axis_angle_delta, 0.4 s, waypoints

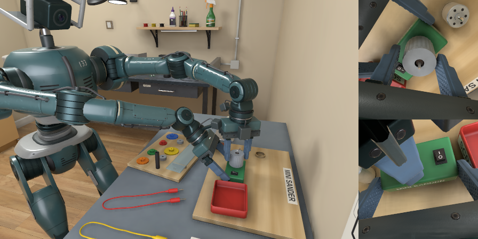R 619 213 40, 67 27 -69, 37 -93 1, 103. L 635 235 76, 0 -1 -100, 66 75 0, 50. Base. Camera 904 -366 469, -59 71 -39, 77 64 -1

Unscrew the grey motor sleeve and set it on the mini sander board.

right position: 0.0 0.0 -0.4; rotation: -0.26 0.94 -0.21 1.2; gripper: 9.4
left position: 0.0 0.1 -0.1; rotation: 0.00 0.00 -1.00 52.0
base: 0.0 0.0 0.0
